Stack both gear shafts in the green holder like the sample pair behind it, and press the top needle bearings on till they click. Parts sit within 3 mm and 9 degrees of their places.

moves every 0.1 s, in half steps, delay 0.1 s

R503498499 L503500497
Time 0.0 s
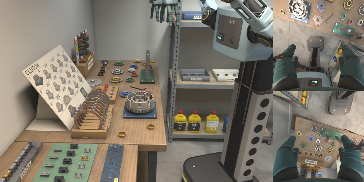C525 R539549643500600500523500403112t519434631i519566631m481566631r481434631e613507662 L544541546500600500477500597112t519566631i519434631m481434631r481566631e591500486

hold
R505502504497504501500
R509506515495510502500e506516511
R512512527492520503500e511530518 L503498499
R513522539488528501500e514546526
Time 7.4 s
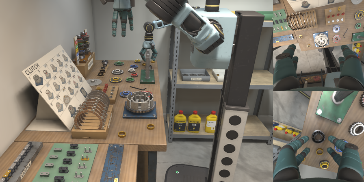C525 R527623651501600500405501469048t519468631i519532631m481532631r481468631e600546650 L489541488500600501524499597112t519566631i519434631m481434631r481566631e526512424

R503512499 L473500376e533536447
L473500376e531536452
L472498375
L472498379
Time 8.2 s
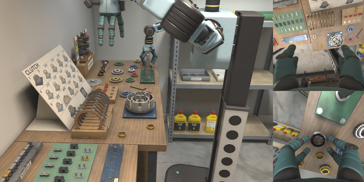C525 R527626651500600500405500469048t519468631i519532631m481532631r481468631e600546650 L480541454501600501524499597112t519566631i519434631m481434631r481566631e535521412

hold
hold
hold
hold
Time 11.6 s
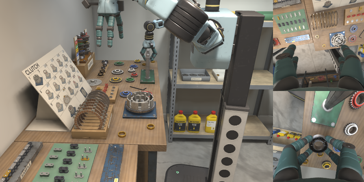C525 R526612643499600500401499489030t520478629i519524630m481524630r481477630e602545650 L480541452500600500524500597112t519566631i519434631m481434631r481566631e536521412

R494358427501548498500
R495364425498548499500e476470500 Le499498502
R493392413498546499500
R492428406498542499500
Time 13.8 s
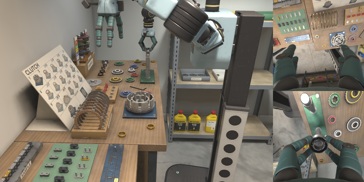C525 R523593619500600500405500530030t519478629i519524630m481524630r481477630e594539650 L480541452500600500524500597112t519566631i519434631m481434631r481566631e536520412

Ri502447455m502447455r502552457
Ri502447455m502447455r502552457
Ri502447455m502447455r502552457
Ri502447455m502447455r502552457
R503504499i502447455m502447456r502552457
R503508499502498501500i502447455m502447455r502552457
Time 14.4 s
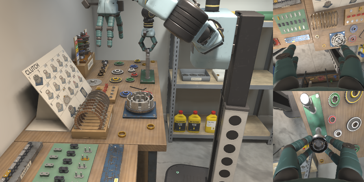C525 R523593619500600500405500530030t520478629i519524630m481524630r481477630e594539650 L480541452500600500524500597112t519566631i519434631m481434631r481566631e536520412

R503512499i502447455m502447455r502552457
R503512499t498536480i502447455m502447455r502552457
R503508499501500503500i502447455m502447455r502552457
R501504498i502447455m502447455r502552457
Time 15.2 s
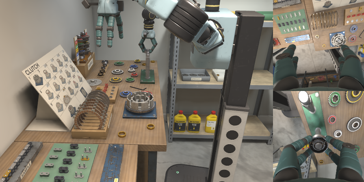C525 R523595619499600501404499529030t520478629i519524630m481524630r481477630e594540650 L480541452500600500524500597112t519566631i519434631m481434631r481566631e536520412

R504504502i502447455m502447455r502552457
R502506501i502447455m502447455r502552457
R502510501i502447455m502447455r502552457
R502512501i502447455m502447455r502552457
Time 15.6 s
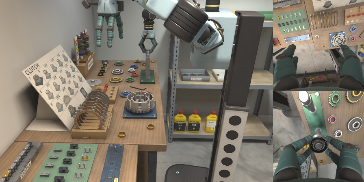C525 R524596619499600501404499529030t520478629i519524630m481524630r481477630e594540650 L480541452500600500524500597112t519566631i519434631m481434631r481566631e536520412

R502512501i502447455m502447455r502552457
Ri502447455m502447455r502552457
Ri502447455m502447455r502552457
Ri502447455m502447455r502552457
Ri502447455m502447455r502552457
Ri502447455m502447455r502552457
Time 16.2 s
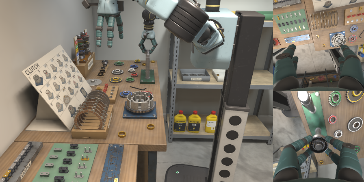C525 R524596619499600501404499529030t520478629i519524630m481524630r481477630e594540650 L480541451500600500524500597112t519566631i519434631m481434631r481566631e536520412

R502510501i502447455m502447455r502552457
R503520499i502447455m502447455r502552457
R503534499i502447455m502447455r502552457
R503550499i502447455m502447455r502552457
R502560501i502447455m502447455r502552457
R502566501t497535481i502447455m502447455r503552457
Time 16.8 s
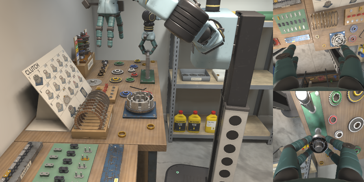C525 R524600619499600501404498530030t520478629i519524630m481524630r481477630e594541650 L480541452500600500524500597112t519566631i519434631m481434631r481566631e536520412

R502568501i502447455m502447455r503552457
R502566501i502447455m502447455r503552457
R502560501t499528487i502455470m502455470r502544471
Rt500510497i501482494m501482494r501518494
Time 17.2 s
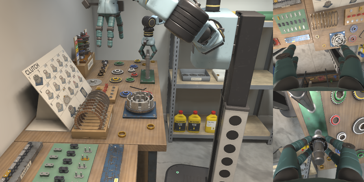C525 R523608619499600501404499529030t519477629i519524630m481524630r481477630e593543650 L480541451500600500524500597112t519566631i519434631m481434631r481566631e536520412

R502526501t500499500i500501500m500501500r500499500
Rt500497500i500503500m500503500r500497500
Rt499496500i500504500m500505500r500496500
Rm500503500
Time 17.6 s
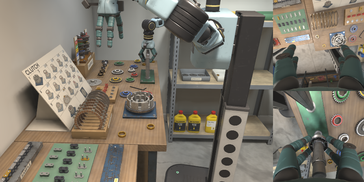C525 R523612619499600501404499529037t520474630i519527630m481527630r481473630e592543650 L480541452500600500524500597112t519566631i519434631m481434631r481566631e536520412

R503500499i500502500
Ri500501500
hold
Rt500499500i500501500r500499500
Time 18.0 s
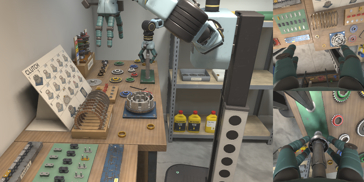C525 R523613619499600501404499529041t519472630i519529630m481529630r481471630e592543650 L480541452500600500524500597112t519566631i519434631m481434631r481566631e536520412

Rt500498501m500501501r500498501 L503500499
R502496501t500498501i500502501m500502501
R502482501498500499500t500498501
R502460501r500499500
R503424499
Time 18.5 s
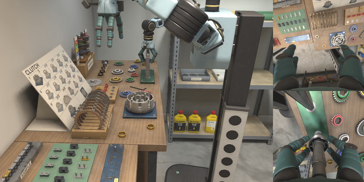C525 R523610619499600501404499529046t519469631i519531631m481531631r481469631e593543650 L480541452500600500524500597112t519566631i519434631m481434631r481566631e536521412

R503396499498500499500t500494500i500506500m500506500r500494500
R500384500t500482500i500518500m500518500r500482500e499474497
R493388501e488470497
R464414506
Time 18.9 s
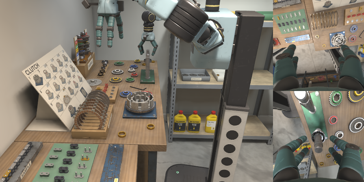C525 R523595619499600500404499530072t519455631i519544632m481543632r481457631e594540650 L480541452500600500524500597112t519566631i519434631m481434631r481566631e536520412

R435444512
R407476517
R390504520
R388540519
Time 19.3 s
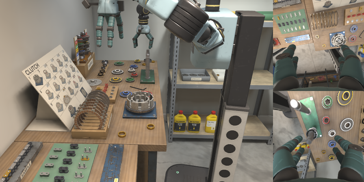C525 R511588621500600499404501530081t519451631i519549631m481549631r481452631e583536648 L480541452500600500524500597112t519566631i519434631m481434631r481566631e536520412

R392570519e406500470
R399592518
R403602519
R403608519
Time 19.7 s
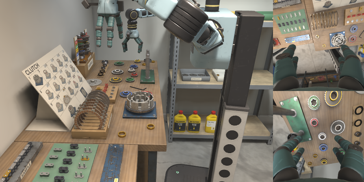C525 R495600624501600499404501530081t519451631i519549631m481549631r481451631e569537644 L480541452500600500524500597112t519566631i519434631m481434631r481566631e536521412

R405610520
R404610518
R408606517
R425592514
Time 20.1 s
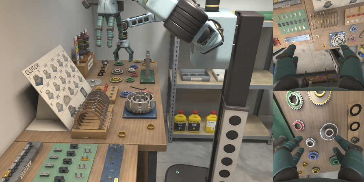C525 R480616627501600499404501530081t519451631i519549631m481549631r481451631e554544635 L480541452500600500524500597112t519566631i519434631m481434631r481566631e536521412

R447572511
R469546506
hold
hold
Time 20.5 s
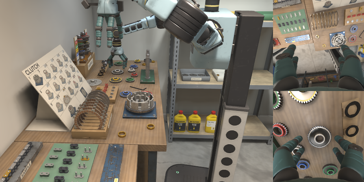C525 R473625628500600499404501530081t519451631i519549631m481549631r481451631e547550628 L480541451500600500524500597112t519566631i519434631m481434631r481566631e536521412

R501504503
hold
hold
R501518498
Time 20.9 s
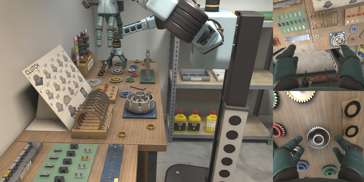C525 R473626628500600500404500530081t519451631i519549631m481549631r481451631e547550628 L480541452500600500524500597112t519566631i519434631m481434631r481566631e536521412

R500534496
R501548494
R502550496t500507500i500494500m500495500r500506500
R503538499502498501500t500512500i500488500m500489500r500512500
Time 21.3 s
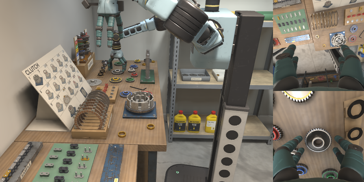C525 R472631628500600500404500529079t519453631i519548631m481548631r481452631e546553626 L480541452500600500524500597112t519566631i519434631m481434631r481566631e536521412

R503522499502496501500t500501500i500499500m500499500r500502500
Rt500505500i500492500m500491500r500509500
Rt500506500i500490500m500490500r500510500
R502502501500498500500t500510500i500486500m500486500r500514500
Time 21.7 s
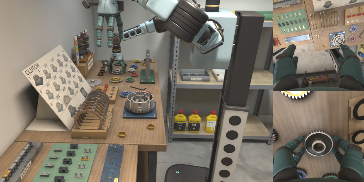C525 R472634628500600500404500528070t519457631i519543631m481544631r481456631e545555625 L480541451500600500524500597112t519566631i519434631m481434631r481566631e536521412

Rt500510500i500486500m500485500r500515500
Rt500511500i500485499m500484499r500517499
Ri500484499m500483499r500518499
Rt499512499i500482498m500481498r500520498
Rt499513499i500481498m500480498r500521498
Rt499514499i500479498m500478498r500522498
Rt500515499i500478498m500477498r500524498
R504500500i500477497m500475497r500525497
R509482500t500516499i500475497m500474497r500527497e505482509
R516460499t499517498i500474496m500472496r500528496
R537428495t499518498i500472496m500471496r500529496
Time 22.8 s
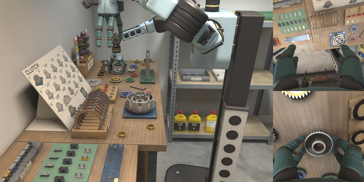C525 R472633628500600500404500527068t519459631i519543631m481544631r481457631e546553626 L480541452500600500524500597112t519566631i519434631m481434631r481566631e536521412

R565402488t499519498i500471495m500469495r500530495
R588382485i500469495m500468495r500532495
R602374483498502499500t500520497i500468494m500466494r500533494
R607372483t500521497i500467494m500465493r500534493e593442562
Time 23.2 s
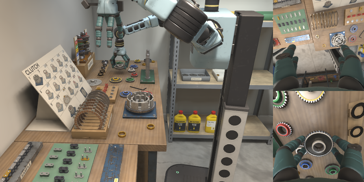C525 R481619626499600501404499527067t519459631i519542631m481544631r481457631e557544637 L480541452500600500524500597112t519566631i519434631m481434631r481566631e536521412

R608374481t499522497i500465493m500464493r500536493e595450552
R606374480t499523496i500464492m500462492r500537492e593456542
R608376481t499524496i500463491m500461491r500538491e592466535
R613390479499502497500t499525496i500461491m500460491r500539491e591480531
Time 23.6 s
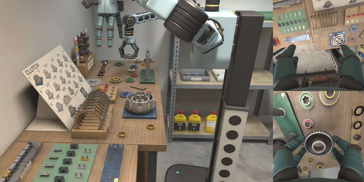C525 R497601624499600500404499528067t519459631i519542631m481544631r481458631e572537645 L480541452500600500524500597112t519566631i519434631m481434631r481566631e536521412

R622410479t499525495i500460490m500458490r500541490e596490526
R626444479501502498500t499526495i500459489m500457489r500542489
R619474480t499527495i500458489m500456488r500543488
R591502484t499528494i500456488m500455487r500544487
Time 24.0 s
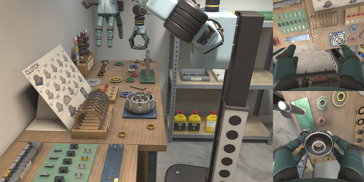C525 R514588620499600500404499529066t519460631i519542631m481544631r481458631e588536649 L480541452500600500524500597112t519566631i519434631m481434631r481566631e536521412

R557522491t499529494i500455487m500453487r500545487
R527530495i500454486m500452486r500546486
R511530496t499530493i500453485m500451485r500548485
R505520498t499531493i500452485m500450484r500549484
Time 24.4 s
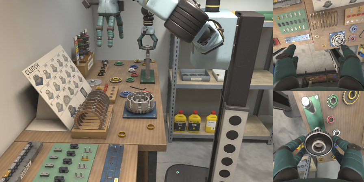C525 R523591619499600501404499529066t519460631i519542631m481544631r481458631e593539650 L480541452500600500524500597112t519566631i519434631m481434631r481566631e536521412

R504510500t499532492i500451483m500449483r500550483
Rt499533492i500449483m500448482r500551482
Ri500448481m500447481r500552481
Rt499534491i500447481m500446480r500553480
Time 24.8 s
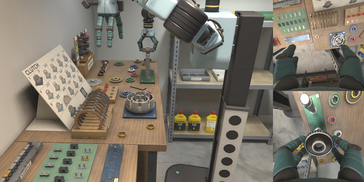C525 R523593619500600500404500529066t519460630i519542631m481544631r481458631e593539650 L480541452500600500524500597112t519566631i519434631m481434631r481566631e536521412

Rt499535491i500446480m500445479r500554479
Rt499536490i500445479m500444478r500555478
R503504499i500444478m500443477r500556477
R503510497t499537489i500444477m500442476r500556476
R503512497
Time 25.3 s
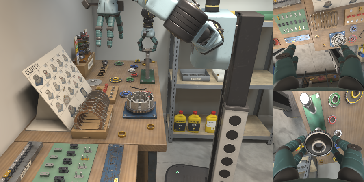C525 R523594619500600500404500529065t519460630i519542631m481543631r481458631e593540650 L480541452500600500524500597112t519566631i519434631m481434631r481566631e536521412

R503510499t499536490m500443478r500555477
R501506498i501445478m501444478r501555478
Rt499535490i501446479m501444479r501554478
R503500499
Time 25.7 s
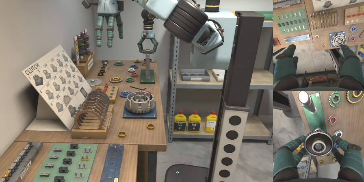C525 R523596619500600500404500529065t520461630i519542631m481544631r481458631e593540650 L480541452500600500524500597112t519566631i519434631m481434631r481566631e536521412

R505500498m501445480r501554479
R504500500
R504502502t499534491i501447480m501446480r501553479
hold
R502502501i501447480r501552480
Rm501446480r501552480
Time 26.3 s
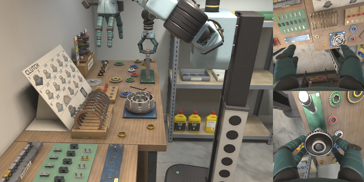C525 R524596619500600500404500529065t520461630i519542631m481543631r481458631e594540650 L480541452500600500524500597112t519566631i519434631m481434631r481566631e536521412

Ri501447480m501446480r501552480
Ri501447480m501446480r501552480
hold
R503498499
hold
R503500499i501447480m501446480r501552480
R503512499i501447481m501446481r501552481
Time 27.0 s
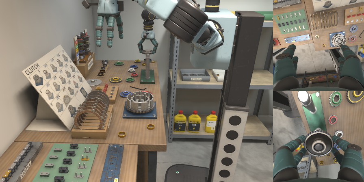C525 R523597619500600500404500529065t520461630i519542631m481543631r481458631e594540650 L480541452500600500524500597112t519566631i519434631m481434631r481566631e536521412

R503528499i501447481m501446481r501552481
R503548499i501447481m501446481r501552481
R503560499i501447480m501446480r501552480
R503564499i501447480m501446480r501552480
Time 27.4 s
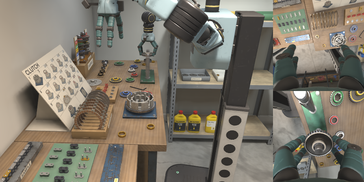C525 R523603619500600500404500529065t520461630i519542631m481543631r481458631e593541650 L480541452500600500524500597112t519566631i519434631m481434631r481566631e536521412

R503560499i501447480m501446480r501552480
R503550499i501447480m501446480r501552480
R503540499t499526495i501458489m501457489r501541489
R502528501t499509499i500485499m500485499r500515499
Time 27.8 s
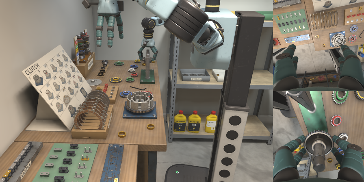C525 R524610619500600501404499529065t520461630i519542631m481544631r481458631e592543650 L481541451500600500524500597112t519566631i519434631m481434631r481566631e536521412

R502514501498502499500t500499500i500501500m500501500r500499500
Rt500497500i500503500m500503500r500497500
Rt500496500i500505500m500505500r500496500
Rt499492500i500507500m500507500r500494500
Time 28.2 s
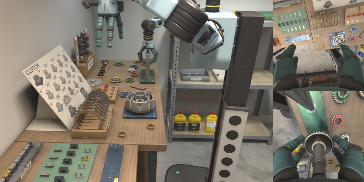C525 R523612619500600500405500530073t520457630i519546631m481547631r481455631e592543650 L480541452500600500524500597112t519566631i519434631m481434631r481566631e536521412

Rt499492501i500505500m500505500
Rt499496501i500501500m500499500r500498500
Rm500498500
Rt500502500
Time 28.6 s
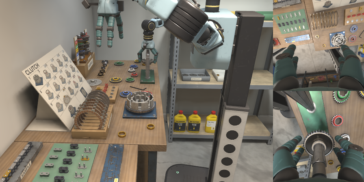C525 R524612619500600500405500530082t519451631i519549631m481549631r481451631e592543650 L480541452500600500524500597112t519566631i519434631m481434631r481566631e536521412

Rt500501500m500499500
R502496501
R503480499
R503456499t500506500i500494500m500494500r500506500
R503420499t500512500i500488500m500488500r500512500e505478498
R502392501t500512500i500488500m500488500r500512500
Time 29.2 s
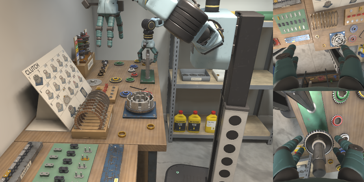C525 R524608619500600500405500530076t519454631i519546631m481547631r481453631e593542650 L480541452500600500524500597112t519566631i519434631m481434631r481566631e536521412

R502382505t500512500i500488500m500488500r500512500
R505394513t500501500i500498500m500498500r500502500
R511434538t500513498i500481497m500481497r500519497
R517478565t500505500i500495500m500495500r500505500
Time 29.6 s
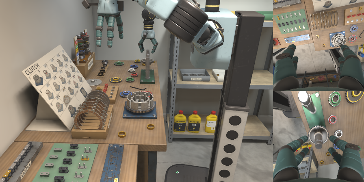C525 R524592620500600500405500530054t519465631i519535631m481536631r481464631e595539650 L480541452500600500524500597112t519566631i519434631m481434631r481566631e536521412

R524520592i500496500m500496500r500504500
R528546612
R529560623
R531568629
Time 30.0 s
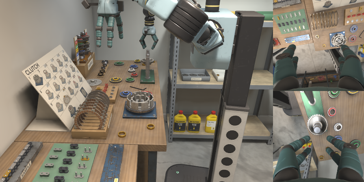C525 R527594633500600499405500530042t519471631i519529631m481529631r481471631e602543650 L480541452500600500524500597112t519566631i519434631m481434631r481566631e536521412

R530570631
R532572631
R532570631
R532570631
